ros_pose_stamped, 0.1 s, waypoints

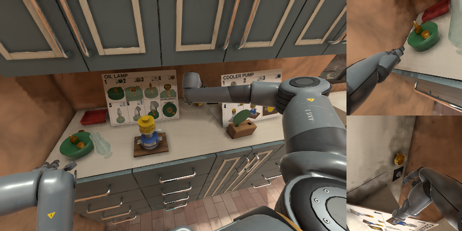R 636 -411 154, -21 -87 -44, 93 -4 -37, 50, tips 17 0 124, 28 91 125, 6 44 75, -13 40 66. L 396 323 63, 3 4 -100, -76 -64 -5, 29, tips 58 -103 74, 34 -145 95, 6 -153 101, -22 -144 97. Base. Head -17 41. Camera 131 -25 529, 72 -22 -66, -30 -96 0
right_pose: {position: {x: 0.6363, y: -0.4111, z: 0.1543}, orientation: {x: 0.543, y: 0.653, z: -0.473, w: 0.232}}
right_gripper: {position: 0.0503}
right_thumb: {thumb_x: 0.0166, thumb_y: 0.0005, thumb_z: 0.1240}
right_index: {index_x: 0.0276, index_y: 0.0910, index_z: 0.1250}
right_middle: {middle_x: 0.0056, middle_y: 0.0435, middle_z: 0.0746}
right_ring: {ring_x: -0.0131, ring_y: 0.0400, ring_z: 0.0663}
left_pose: {position: {x: 0.3961, y: 0.3225, z: 0.0633}, orientation: {x: -0.907, y: 0.421, z: -0.004, w: 0.025}}
left_gripper: {position: 0.0291}
left_thumb: {thumb_x: 0.0578, thumb_y: -0.1032, thumb_z: 0.0743}
left_index: {index_x: 0.0336, index_y: -0.1446, index_z: 0.0945}
left_middle: {middle_x: 0.0056, middle_y: -0.1528, middle_z: 0.1013}
left_ring: {ring_x: -0.0219, ring_y: -0.1443, ring_z: 0.0973}
base: {forward: 0.0000, left: 0.0000, turn_left: 0.000}
head: {pan: -0.300, tilt: 0.722}

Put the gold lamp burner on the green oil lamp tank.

right_pose: {position: {x: 0.6584, y: -0.4075, z: 0.1343}, orientation: {x: 0.618, y: 0.644, z: -0.404, w: 0.201}}
right_thumb: {thumb_x: 0.0168, thumb_y: 0.0000, thumb_z: 0.1239}
right_index: {index_x: 0.0273, index_y: 0.0913, index_z: 0.1253}
right_middle: {middle_x: 0.0056, middle_y: 0.0436, middle_z: 0.0736}
right_ring: {ring_x: -0.0132, ring_y: 0.0400, ring_z: 0.0661}
left_pose: {position: {x: 0.3958, y: 0.3228, z: 0.0635}, orientation: {x: -0.906, y: 0.421, z: -0.008, w: 0.025}}
left_gripper: {position: 0.0279}
left_thumb: {thumb_x: 0.0580, thumb_y: -0.1036, thumb_z: 0.0745}
left_index: {index_x: 0.0334, index_y: -0.1441, index_z: 0.0955}
left_middle: {middle_x: 0.0056, middle_y: -0.1529, middle_z: 0.1012}
left_ring: {ring_x: -0.0220, ring_y: -0.1447, ring_z: 0.0967}
base: {forward: 0.0003, left: 0.0000, turn_left: -0.001}
